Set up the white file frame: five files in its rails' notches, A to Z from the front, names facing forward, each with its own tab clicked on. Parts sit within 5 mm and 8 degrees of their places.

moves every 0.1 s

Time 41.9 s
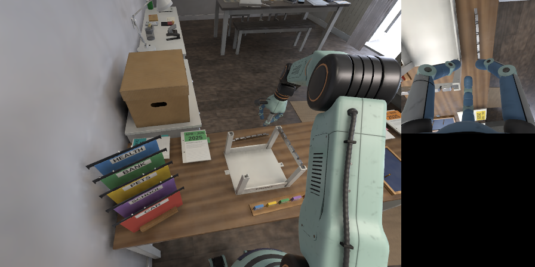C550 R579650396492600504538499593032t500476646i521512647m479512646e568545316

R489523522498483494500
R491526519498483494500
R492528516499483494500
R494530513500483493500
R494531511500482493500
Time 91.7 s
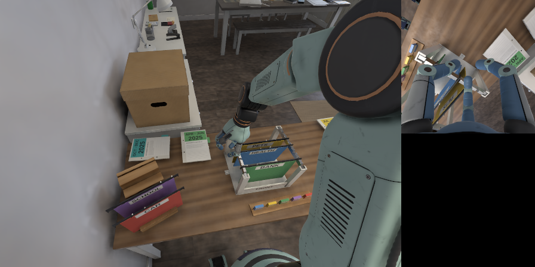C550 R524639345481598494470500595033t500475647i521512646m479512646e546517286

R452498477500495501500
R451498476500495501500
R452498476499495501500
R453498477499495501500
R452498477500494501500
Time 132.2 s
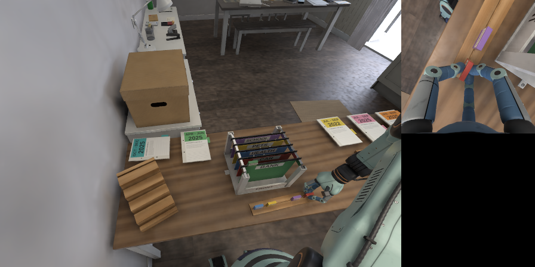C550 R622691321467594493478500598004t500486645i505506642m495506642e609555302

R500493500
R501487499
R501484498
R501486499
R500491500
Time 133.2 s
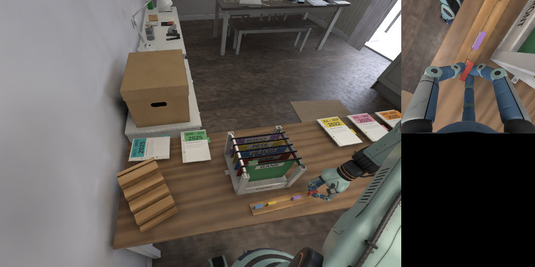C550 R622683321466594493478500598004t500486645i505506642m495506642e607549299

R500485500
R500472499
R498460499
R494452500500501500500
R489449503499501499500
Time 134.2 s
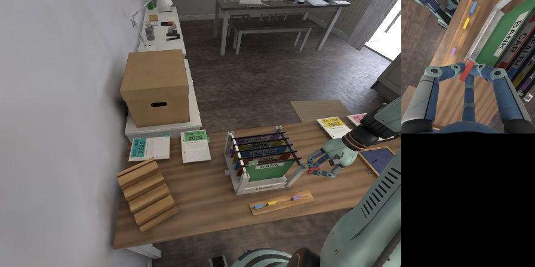C550 R603642328469595493481501598004t500486645i505506642m495506642e582523287

R453487522
R452493523500501500500
R453496522
R452498522500501500500
R452499523500502500500
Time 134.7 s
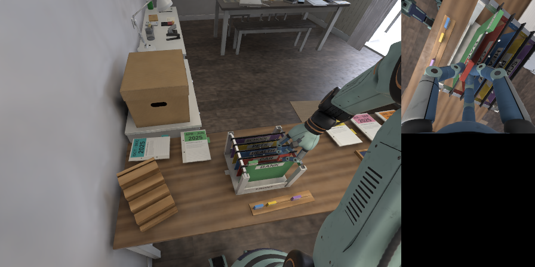C550 R577639340470595493483502598004t500486645i505506642m495506642e569519288

R455501522
R460504519501501500500
R473508513
R485509507
R495506503
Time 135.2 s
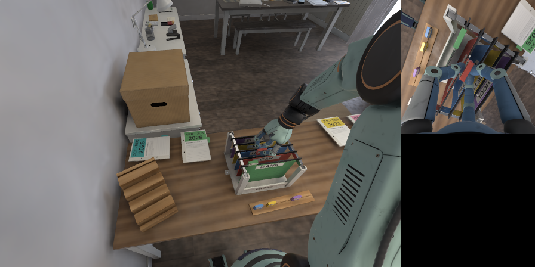C550 R561642348470595493484502599004t500486645i505506642m495506642e562521292

hold
hold
hold
R500504500500499501500
R500508500
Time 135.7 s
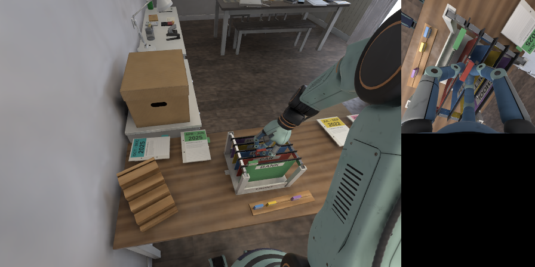C550 R561644348470595493483502599004t500486645i505506642m495506642e563521293

R500510500
R500511500
R500512500
R499511500
R500510500
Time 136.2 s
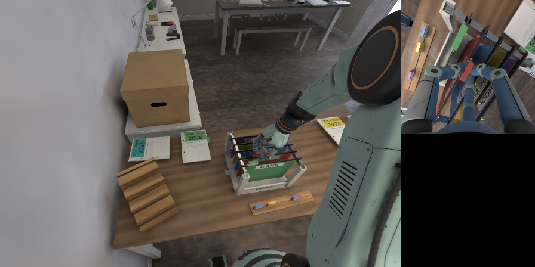C550 R561649348469595493483501599004t500486645i505506642m495506642e563524296

R500511500t500525484
R500511500m523483479
R500509500
R499505500
R499500500
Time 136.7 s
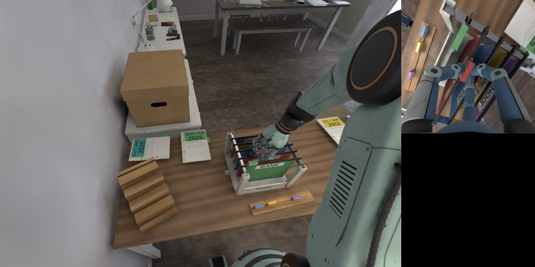C550 R561649348469595493483502599004t500487644i505507642m495507642e564524296

R500496500
R500493500
R500493500
hold
hold
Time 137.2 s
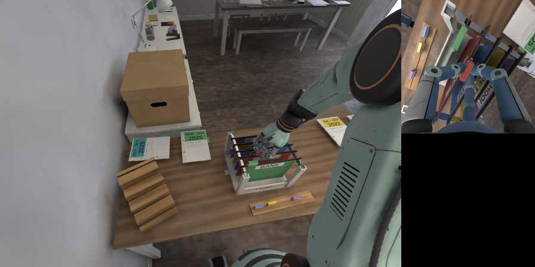C550 R561647348469595493483502599004t500487644i505507643m495507642e563523295

hold
R500504500
R500507500t500519489i481486484m519486485
R500505500t500507497i493495496m507495496
R500502500t500499500i501500500m499500500
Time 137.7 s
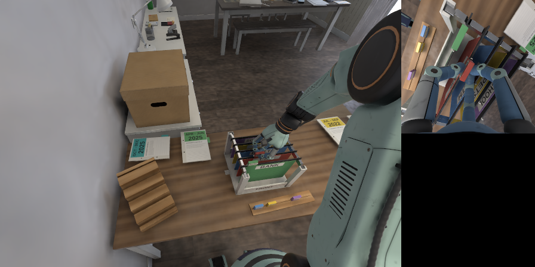C550 R561648348469595493483502599005t500486645i506507643m494507643e563524296

Rt500497500i502502500m498502500
Rt500497500i503502500m497502500
hold
hold
Rt500499500i505501501m496501501
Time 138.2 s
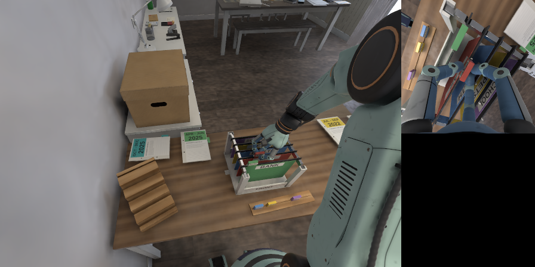C550 R561649348469595493483502599013t500482645i509509643m491509643e563524296

R500499500t500498500i507501502m493501502
R500494501t500497501i508501502m493501503
R500487501i506501502m494501503
R500479495m496501502
R501474486t500496501i505502501m495502501
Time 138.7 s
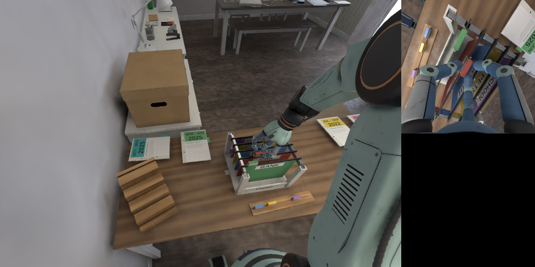C550 R561642346470595494483501599025t500479646i517510646m483511646e562521292

R502484471500499501500
R503500457t500497500
R503512452500499501500
R503518454500498501500
R502525457m499500500
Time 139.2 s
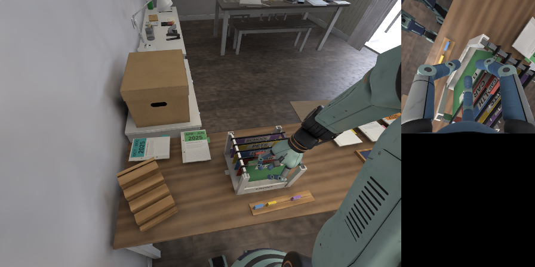C550 R563645323468594494481500598032t500476646i521512646m479512647e562515281

R502531460
R502537467499498500500
R502542473500498501500
R501546482500499501500
R500547489500499500500
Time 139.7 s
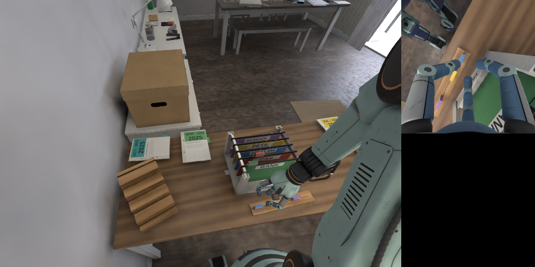C550 R563667308467594493479500598033t500476646i521512646m479512647e570522292

R500545495500498500500
R500541498
R500529501
R500517501
R499507501
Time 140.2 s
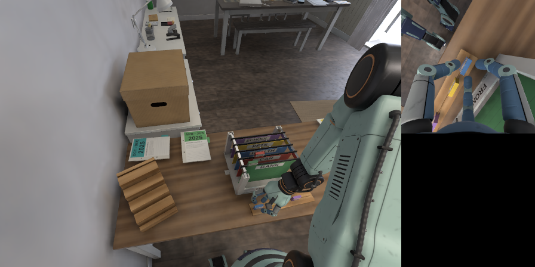C550 R563684307467594492477500597033t500476646i521512646m479512647e577537308

hold
R500500500
hold
hold
hold
R500503502
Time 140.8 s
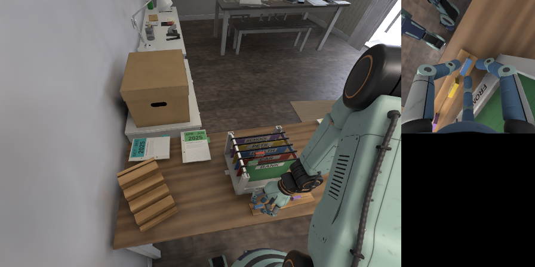C550 R563684308467594492477500597033t500476646i521512646m479512647e577538308

R500506503
R500511503500501500500
R500514502
R500512501
R500508500
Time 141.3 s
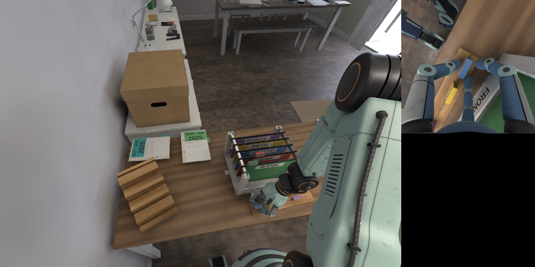C550 R563690309467594492478500598033t500476646i521512646m479512647e579543312

R501504500
hold
R500500500
Rt500505500i495497500m506497500
Rt500512500i490494500m510494500
